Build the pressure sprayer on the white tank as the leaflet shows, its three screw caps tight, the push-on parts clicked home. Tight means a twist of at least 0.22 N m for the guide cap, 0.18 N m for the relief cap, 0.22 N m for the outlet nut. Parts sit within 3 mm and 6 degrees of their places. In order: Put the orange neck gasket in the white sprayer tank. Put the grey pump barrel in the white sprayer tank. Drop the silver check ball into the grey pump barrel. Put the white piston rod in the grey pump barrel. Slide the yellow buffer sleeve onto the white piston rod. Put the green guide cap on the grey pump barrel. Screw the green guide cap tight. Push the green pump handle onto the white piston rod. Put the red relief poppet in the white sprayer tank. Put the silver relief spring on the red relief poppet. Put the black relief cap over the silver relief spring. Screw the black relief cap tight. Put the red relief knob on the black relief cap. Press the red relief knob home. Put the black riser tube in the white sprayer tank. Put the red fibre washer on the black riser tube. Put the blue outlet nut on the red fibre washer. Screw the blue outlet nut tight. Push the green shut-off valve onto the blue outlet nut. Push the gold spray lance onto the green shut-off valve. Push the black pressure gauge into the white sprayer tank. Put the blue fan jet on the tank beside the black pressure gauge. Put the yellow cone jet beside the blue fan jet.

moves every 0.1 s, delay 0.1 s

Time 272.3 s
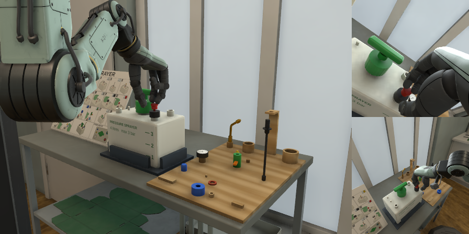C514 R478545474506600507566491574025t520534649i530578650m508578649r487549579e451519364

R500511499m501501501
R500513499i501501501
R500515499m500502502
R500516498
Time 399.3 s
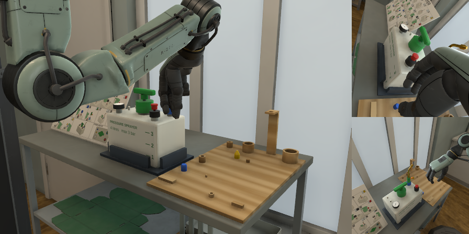C514 R498548449499600501470499595028t519532649i530579650m508579649r487548580e448519371

R514548525m500501500
R507549530500501499500
R505550528500501499500
R504548522500502499500
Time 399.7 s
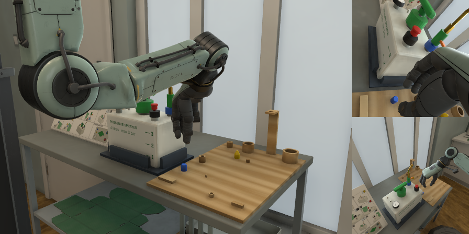C514 R503569460499600499474500597028t520533649i530579650m508580650r487548580e452519374

R504539515501502499500
R504529508
R502516504501501499500
hold
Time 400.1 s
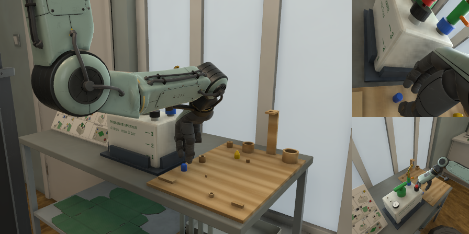C514 R505585465499600499476500597028t520533649i530579650m508580650r487548580e456519378

hold
hold
R497507499
R494514499
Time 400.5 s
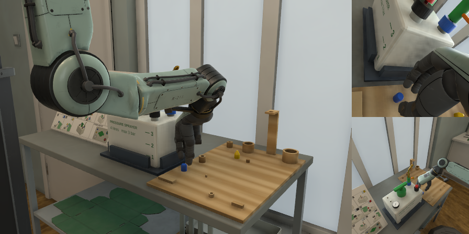C514 R505585465500600500477500597028t520533649i530579650m508580650r487548580e456519377

R495515499
R498512500
R500507500
hold
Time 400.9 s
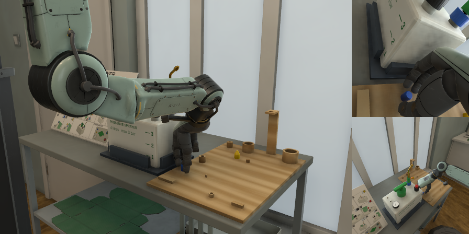C514 R503591465500600500477500597028t520533649i530579650m508580650r487548580e455519377

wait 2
Rt500503500i500498500m500499500
Rt500506500i500495500m500496500
hold
Rt500506500i500495500m500496500
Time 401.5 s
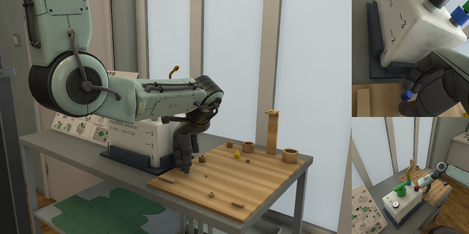C514 R503592465500600500477500597024t520535649i530577650m508579650r487548580e455519377

Rt500505500i500495500m500496500
Rt500505500i500495500m500496500
Rt500506500i500494500m500496501
Rt500500499i500500499m500496500
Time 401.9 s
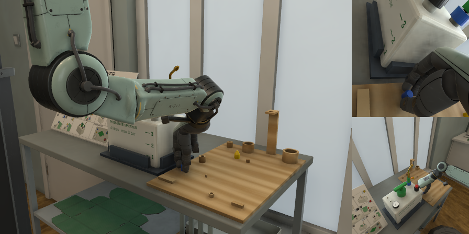C514 R503592465500600500477500597012t520541649i530572650m508573650r487548580e455519377

Ri500501499m500495500
Rt501507498i500496499m500499499
Rt501512497i499494499m500499498r500500497
Rt500509499i500495500m500500499r500500496
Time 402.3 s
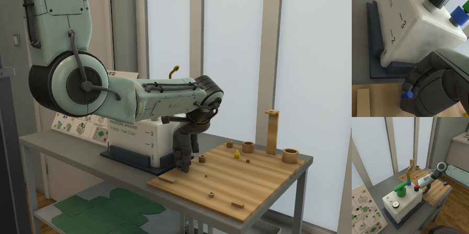C514 R503592465500600500477500597011t520541649i531571650m508570650r487548580e455519377

Ri499495499m500498499
Rm500497499r500500497
Rr500500497
Rt502507498r500500497
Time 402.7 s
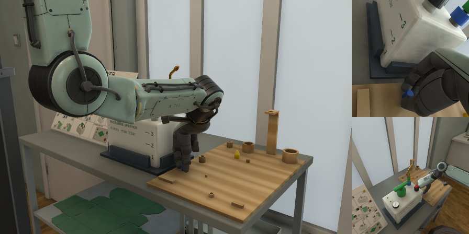C514 R503592465500600500477500597009t519543649i531570651m508572650r487548575e455519377

hold
R500499500r500501498
R500491499501499500500
R500484498502497499500
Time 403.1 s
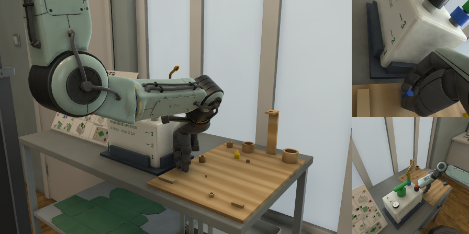C514 R503591465500600500477500597009t519543649i531570651m508572650r487549572e455519377

R501485493506493497500
R502487488511488496500
R502479484513486495500t502508498i499494498r500501499
R502467484513487496500m500496499r500501498
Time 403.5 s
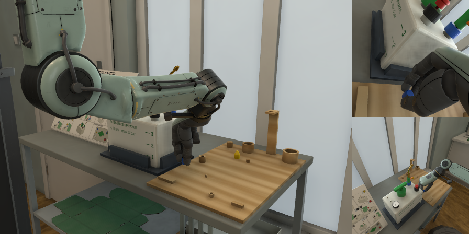C514 R504585462504599510466492594009t519543649i531570651m508572650r487550571e453519374

R501456486509492500500t502509497r500501498
R501448491503498503500r500501498
R499444494500502504500i498494498r500501498
R499443495498504505500
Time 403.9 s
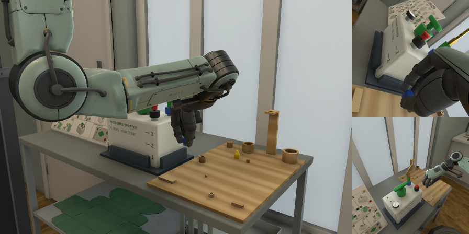C514 R505566457504597524455480587008t519543649i531570651m508571650r487551569e449519372

R499443495497505506500
R498443497498504506500
R495444503498502506500
R490448511496499505500
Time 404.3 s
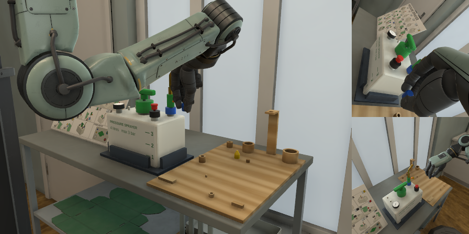C514 R504541455499597522462479590008t519543649i531570651m508571650r487552568e452519374

R482459526496492503500
R475474539496486501500
R472490547496483499500
R471502550497481498500
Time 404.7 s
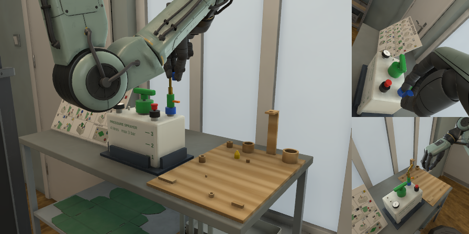C514 R496523465493598516453483587008t519543649i531570651m508571650r487552568e464518384

R470507551497480497500
R470508551497480497500
R470509550498480497500
R470510550498480497500
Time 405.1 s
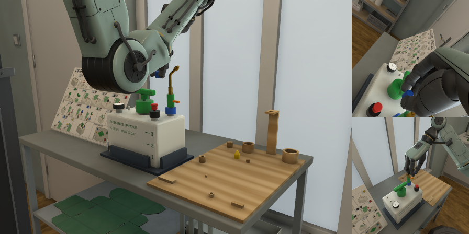C514 R483525486494600508429490569008t519543649i531570651m508571650r487552568e471513402

R471509550498481497500
R472509548498482497500
R478509544498484497500
R486508540499487498500
